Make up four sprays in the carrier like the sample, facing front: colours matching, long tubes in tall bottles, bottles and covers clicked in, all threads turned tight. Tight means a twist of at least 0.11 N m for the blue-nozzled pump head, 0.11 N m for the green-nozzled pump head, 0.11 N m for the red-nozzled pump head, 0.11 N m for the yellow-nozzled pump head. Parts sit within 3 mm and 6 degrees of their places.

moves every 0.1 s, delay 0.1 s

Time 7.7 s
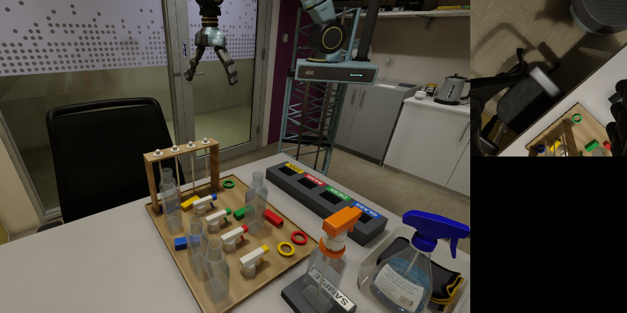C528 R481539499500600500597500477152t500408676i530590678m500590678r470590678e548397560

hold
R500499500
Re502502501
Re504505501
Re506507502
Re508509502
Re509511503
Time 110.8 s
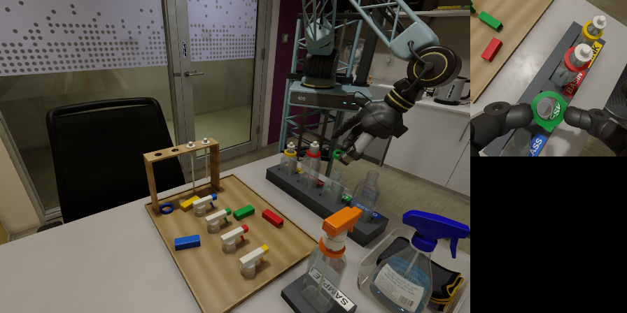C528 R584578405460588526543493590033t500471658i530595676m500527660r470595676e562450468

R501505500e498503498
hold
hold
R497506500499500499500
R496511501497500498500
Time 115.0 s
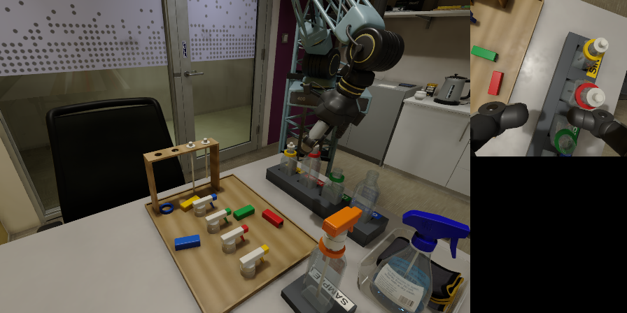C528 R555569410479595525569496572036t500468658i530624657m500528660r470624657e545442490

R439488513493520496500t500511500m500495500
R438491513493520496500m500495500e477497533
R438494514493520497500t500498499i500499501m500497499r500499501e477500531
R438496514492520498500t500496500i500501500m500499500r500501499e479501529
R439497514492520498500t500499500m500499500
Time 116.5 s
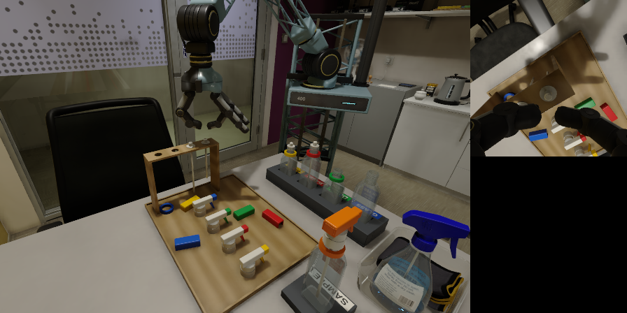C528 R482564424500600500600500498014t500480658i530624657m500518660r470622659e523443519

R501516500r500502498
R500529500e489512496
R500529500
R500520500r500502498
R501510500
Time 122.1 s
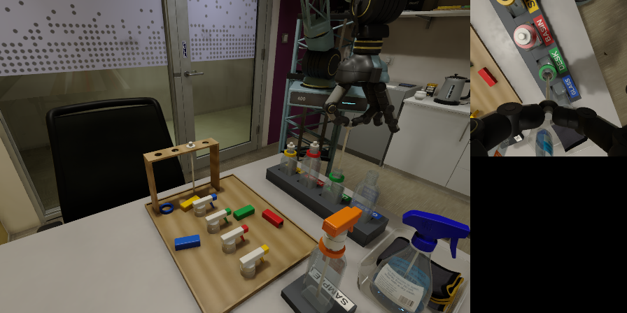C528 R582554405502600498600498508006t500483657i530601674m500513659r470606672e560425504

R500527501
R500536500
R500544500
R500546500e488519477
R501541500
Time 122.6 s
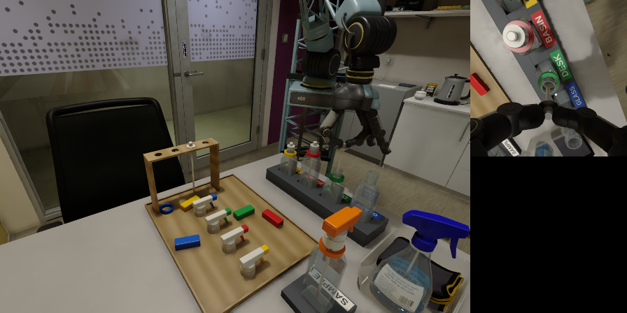C528 R582574405502600499600498508006t500483657i530601674m500513659r470606672e556433494

R500532501
R500522501
R500514500
R500509500
R500506500
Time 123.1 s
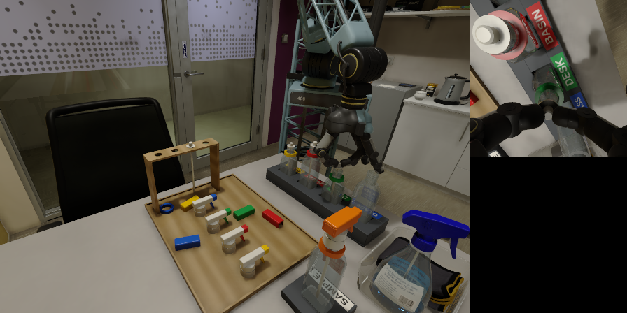C528 R582585405502600498600498508006t500483657i530601674m500513659r470606672e554438488

hold
hold
hold
R500501501t500502499m500496498r500501499
Rt500499500m500499500r500501500
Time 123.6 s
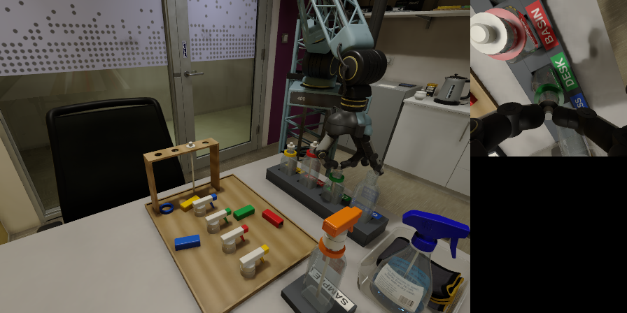C528 R582586405502600498600498508006t500483657i530601674m500513659r470606672e554438487

Rm500501500
Rt500499500r500502499
Rt500499500m500501500
R500500500t500498500m500501500r500499501
R500498500t500494500i500502499m500505500r500501500
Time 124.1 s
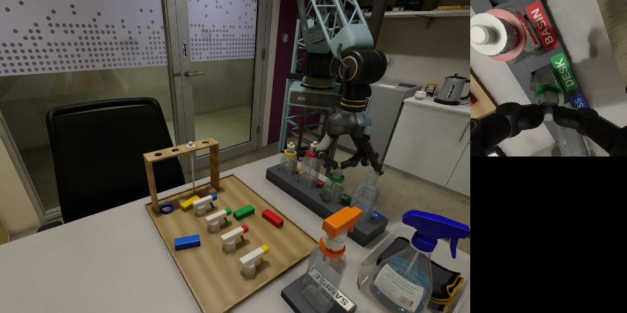C528 R582586405502600498600498508010t500482657i530601674m500515660r470607671e554438487

R500494500t500494500i500512492m500507500r500509494
R500491500t500496500i500518488m500505500r500512491
R500490500i500518488r500509493
R500493500i500513490
Rt500500501i500508493r500511491
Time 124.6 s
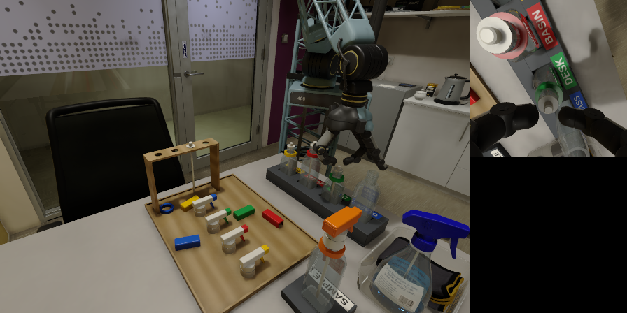C528 R582582405502600498600498508021t500477657i530620661m500521660r470612667e555436489

Rr500511491
Rr500512490
Ri500505496r500505495
R497495500500501500500t500497500m500503500r500503497
R491483498499504500500t500493500m500506500r500501499
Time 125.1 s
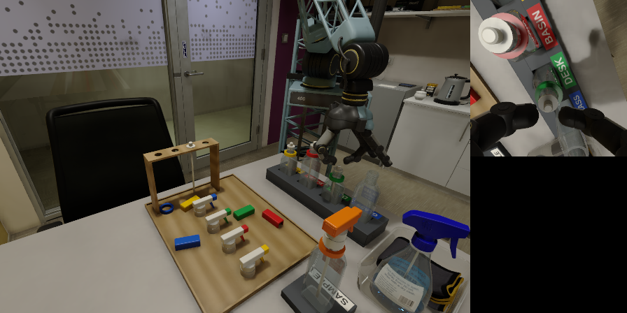C528 R582581405502600498600498508021t500477658i530623658m500521660r470624658e555436490

R479475496498509500500t500490500m500510500
R461478494496516500500t500488501m500511500
R446487491495522500500t500488505m500512505
R439496490494526500500t500488511m500512511
R438501490494527501500t500489514m500511515
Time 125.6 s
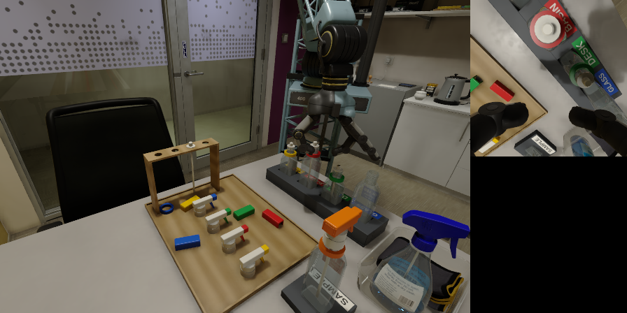C528 R560573401500600491597498477052t500462662i530625657m500537665r470625657e553432498

R438505489494527502500t500490513m500510513
R437508489494526503500
R437511489494526504500m500502504e495508491
R439513489494526505500e496510487
R440516489495526505500
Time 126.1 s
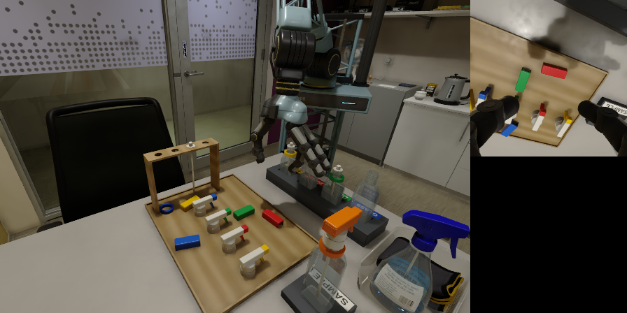C528 R527577395490598483575496434073t500451676i530625657m500547678r470625657e549436495

R440517489496526506500
R440519489496526506500t500500499
R441520488496526506500t500499500
R441521488497526507500t500500501
R441522488497525507500
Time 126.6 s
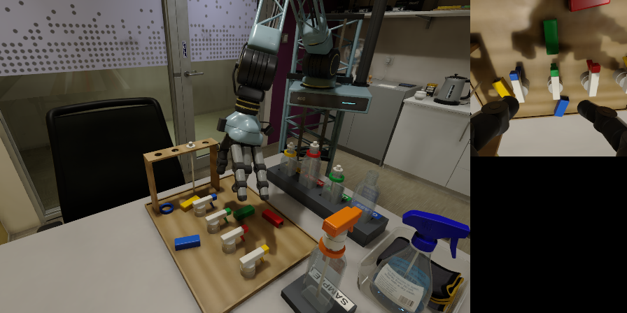C528 R495587389474595486536496407073t500450676i530625657m500547678r470625657e548447481

R442523488498525507500
R442524489499525507500
R443525487499525508500
R446524488500523508500
R454521489500520506500
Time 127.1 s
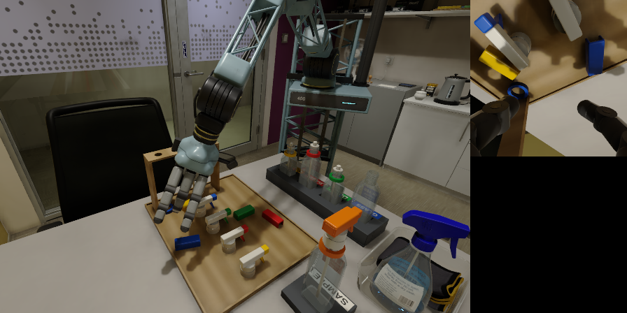C528 R465599382460592499492496400072t500451676i530625657m500547678r470625657e545470463

R466516492500514505500
R483508496500507504500
hold
hold
hold
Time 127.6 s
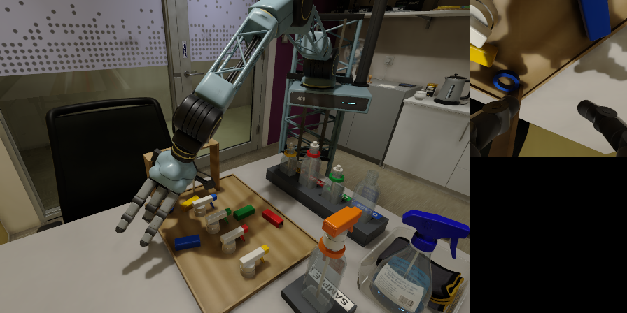C528 R456603380456590505479495402072t500451676i530625657m500547678r470625657e543480457

R496512506e493504503
R493523513e490508503
R490527516e490510502
R494522512e494508500
R497516507e497507499
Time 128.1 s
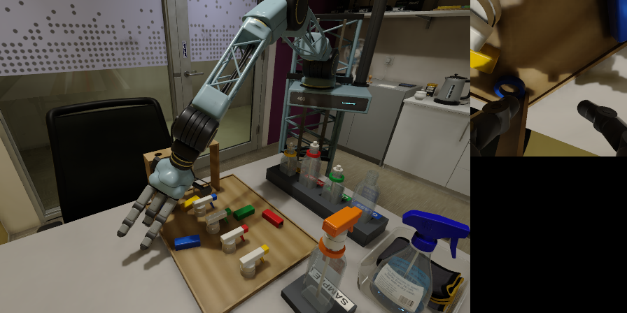C528 R452613386456590505479495402072t500451676i530625657m500547678r470625657e540484458

R499512502e499507497
R502506496e501506496
R506502490
R510500484
R514500479
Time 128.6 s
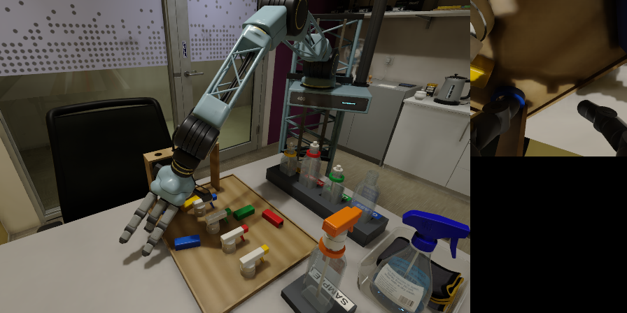C528 R454616383456590505479495402072t500451676i530625657m500547678r470625657e541487456

R516499475
R516500473500499500500
R516500473
R515500475499499501500
R512500480t500500499
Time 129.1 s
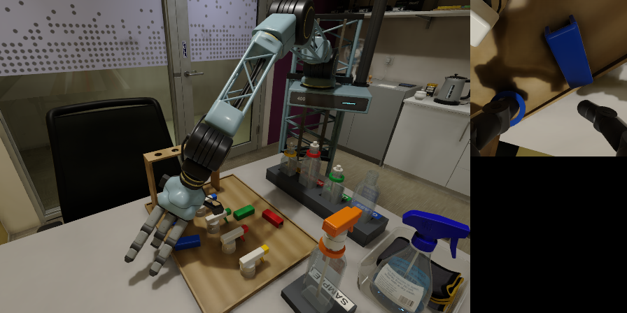C528 R463616369455589504480495402072t500451676i530625657m500547678r470625657e546493450

R509500486
R503495494
R500490500
hold
R500497501
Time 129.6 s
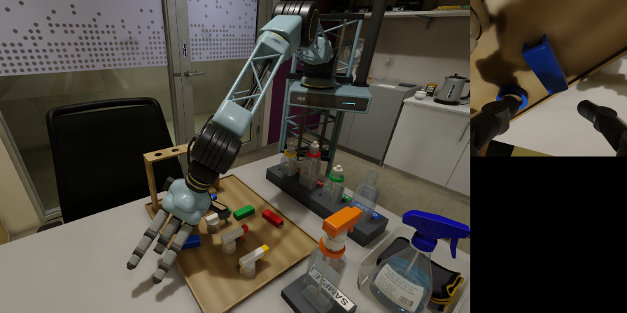C528 R465613366455589504480494402072t500451676i530625657m500547678r470625657e547493450

R500501500
hold
hold
hold
R500489502500505499500
R500480503500511498500
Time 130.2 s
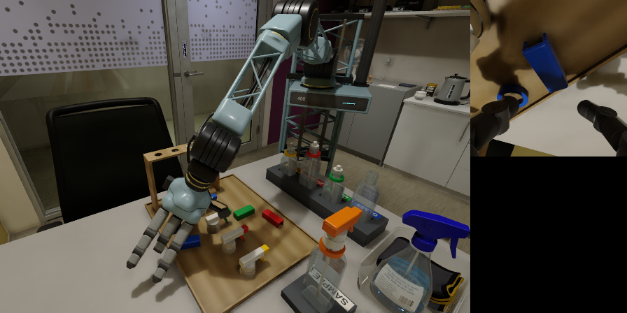C528 R465613366455589504480494402072t500451676i530625657m500547678r470625657e547493450

R499481503499516497500
R499491504499518496500t500502497m500498497
R498497505499520495500t500506492m500495492
R499498506498523495500t500509487m500492487
R499499506497526495500t500505493m500496493
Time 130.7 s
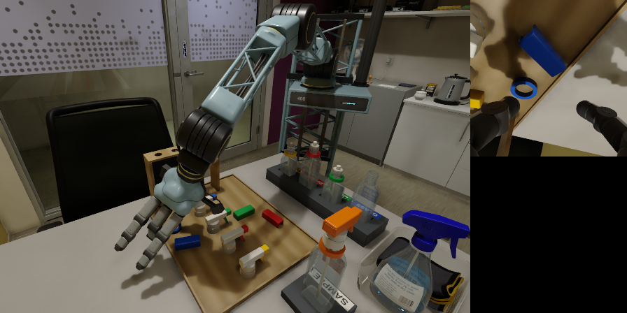C528 R464606369464592515450495414064t500455672i530625657m500542673r470625657e544499449

R499500507496530495500t500504493m500496493
R498501510494538495500m500497495
R497502512492544495500
R497503514491547495500t500501497
R498502514490547496500t500499502i500499501m500498499r500499501
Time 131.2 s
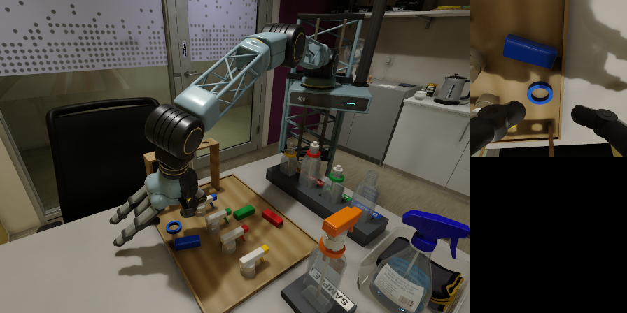C528 R464607374486597521407494465051t500462662i530625657m500536663r470625657e537509452

R499501513491542498500t500501503i500496503m500494498r500495504
R499500510493534500500t500500499i500499500m500501500r500500499
R500501506496520500500i500501499m500502500r500501499
hold
hold
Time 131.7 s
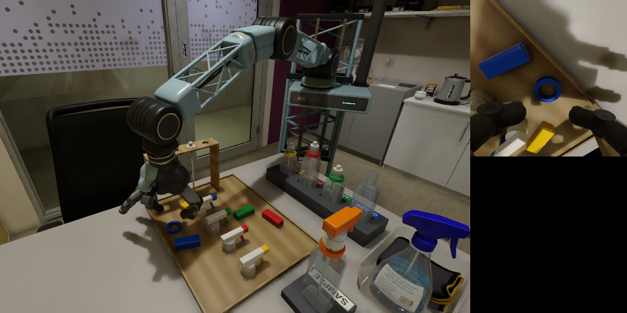C528 R464608379499599513403496523049t500462661i530624657m500535662r470624657e533502456

hold
R500516500
R500531501
R500534501
R499522500
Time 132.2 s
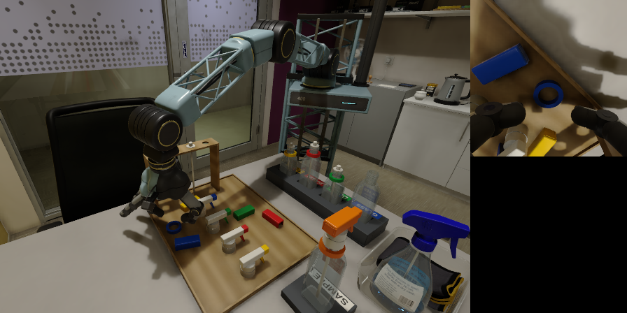C528 R464616379499599513403496523050t500462660i530625657m500536662r470625657e532508455

R500510500
R500504500
hold
Rt500502498m500498498
Rt500505498m500495498
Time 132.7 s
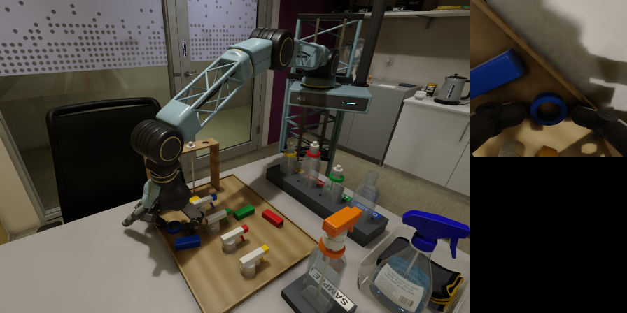C528 R464620379499599513403496523050t500462660i530625657m500536662r470625657e532510454

Rt500508498m500492498
Rt500511499m500489499
Rt500500499i500499501m500499499r500499501
Rt500503500i500499500m500499500r500501500
Rm500498500r500499500
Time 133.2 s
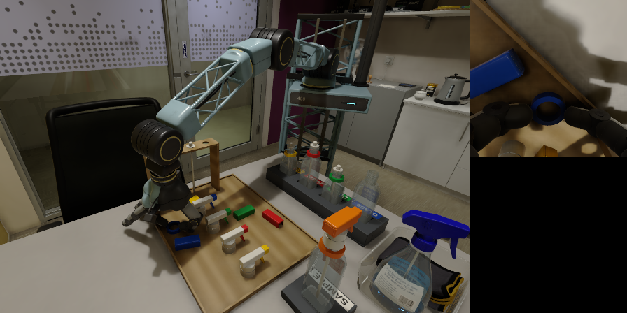C528 R464620379499599513403496523035t500469657i530625657m500528660r470624657e532510454

Rt500504499i500496503m500494498r500496503
Rt500504499i500495504m500493498r500493506
Rm500495498r500496503
Ri500495504r500499501
Ri500494505m500494498r500499501
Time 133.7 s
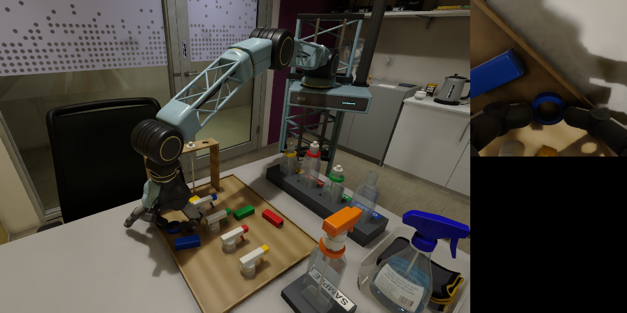C528 R464620379499599513403496523033t500470658i530619661m500527660r470614666e532510454

Rt500505498i500493505m500493497r500499500
Ri500492505m500492497r500497502
Rt500506498i500492505m500491497r500497502
R500498500i500492505r500492505
R500483500e499488504
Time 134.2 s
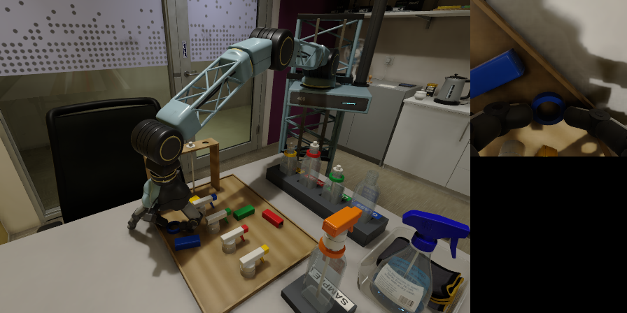C528 R464620379499599513403496523033t500471658i530609668m500527660r470612668e532510454

R500465500i500493504
R500446500i500493504r500494503
R501439501
R502434500i500494503r500495503
R504434500i500494503r500495503
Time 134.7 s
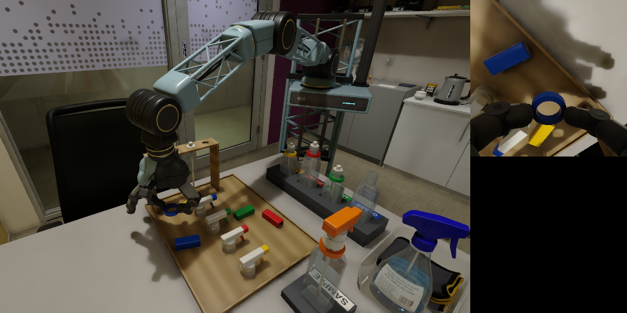C528 R464597379498599513403496523033t500471658i530600673m500527660r470602673e534494458

R507435499
R510435498
R515436498
R522438497
R531444496
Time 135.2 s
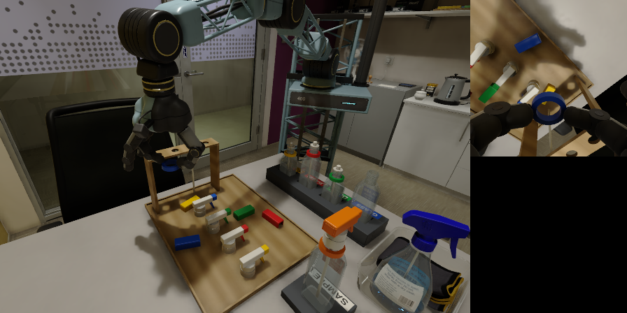C528 R469563378498599513403495523033t500471658i530595676m500527660r470598676e541476461

R540452495500499500500
R551468493
R559484492e530466505
R563501491501499499500
R563510493
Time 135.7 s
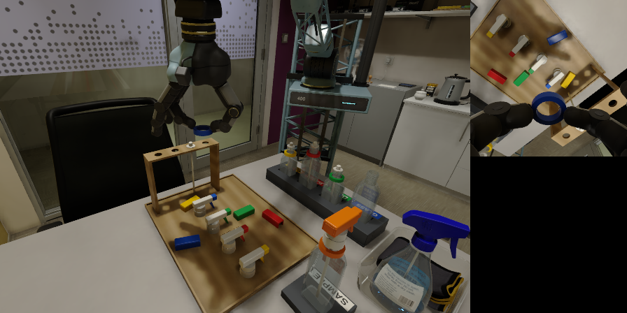C528 R494545375498599512403495522033t500471658i530595676m500527660r470597676e556457465

R564514496
R565514498
R564514501500499500500
R564515503
R564515505
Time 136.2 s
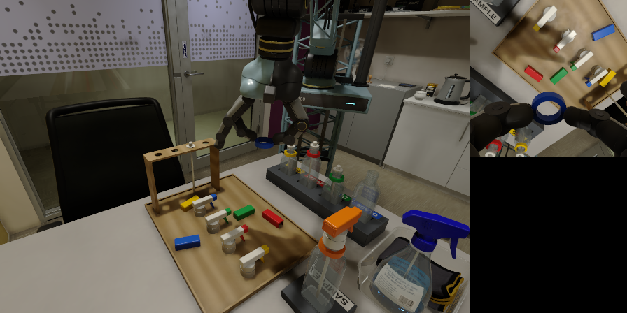C528 R528553374498599512402495520033t500471658i530595676m500527660r470597676e574446468

R564514507
R563514509e524485507
R563514510501499499500
R563514511
R563515513500499500500
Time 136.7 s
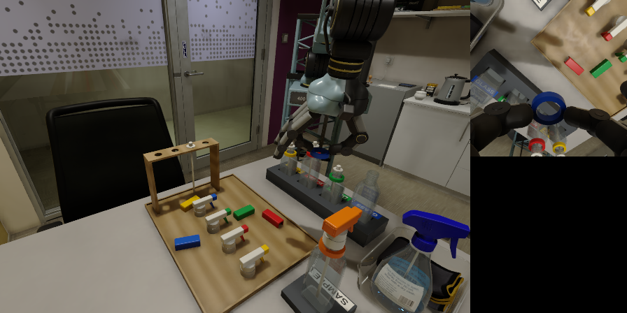C528 R562561379498599513402495519033t500471658i530595676m500527660r470597676e588438471

R563514514500499500500
R560513515
R552512512
R542509510
R524505506
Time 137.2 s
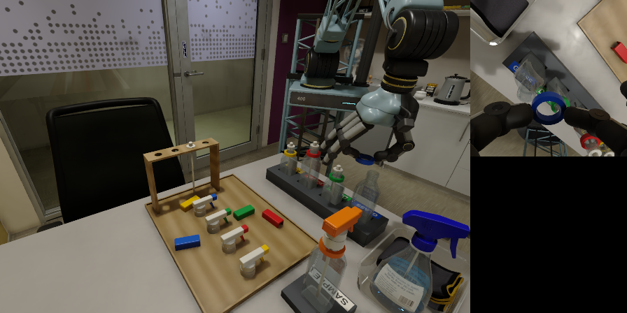C528 R592568387497599513402495518033t500471658i530595676m500527660r470597676e600434474

R508502502
hold
hold
R499507496501500499500
R498513492
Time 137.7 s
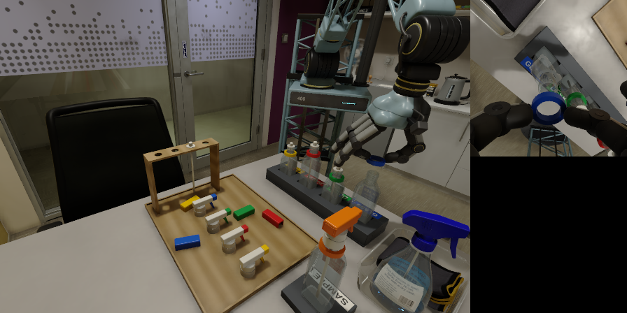C528 R596569388498599513402495518033t500471658i530595676m500527660r470597676e601435473

R497514493
R499508497
R500505501500500500500
R500505500
R500507500
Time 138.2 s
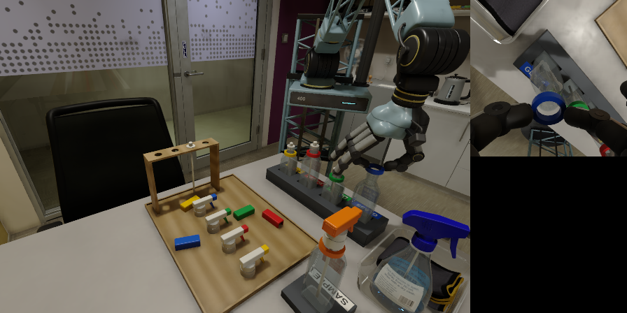C528 R596574385498599514402496518033t500471658i530595676m500527660r470597676e600438469

R500508500
R500513500
R500517500
R500516501
R500511500e496505495
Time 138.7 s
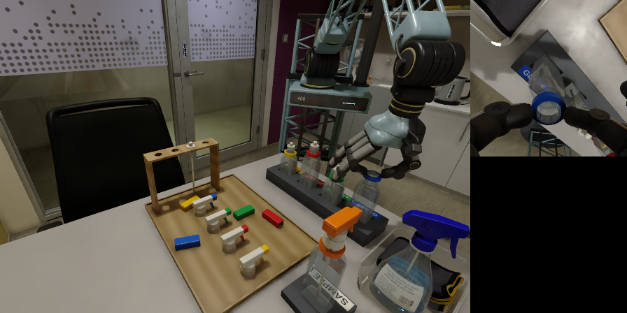C528 R596581385498599514402496518033t500471658i530595676m500527660r470597676e600441466

R500505500
hold
hold
hold
Rt500504498m500493497r500500499
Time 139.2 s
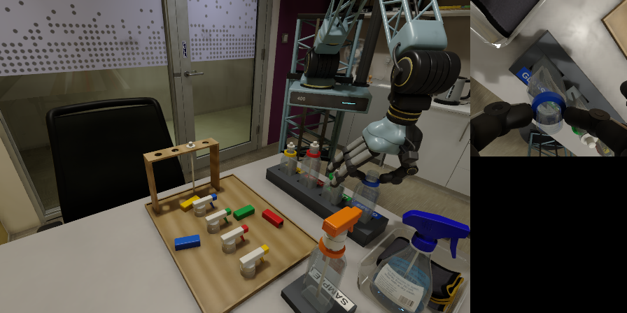C528 R596583385498599514402496518033t500471658i530595676m500527660r470597676e599442466

R500501500t500501499m500498499r500500499
R500500500t500499500m500501500r500501500
Rr500501500
Rt500498500m500502500
R500499500t500497500i500510495m500503500r500508495
R499494500t500494500i500517491m500506500r500515491
R500487500i500517491r500516490
R500480500i500516489r500516489
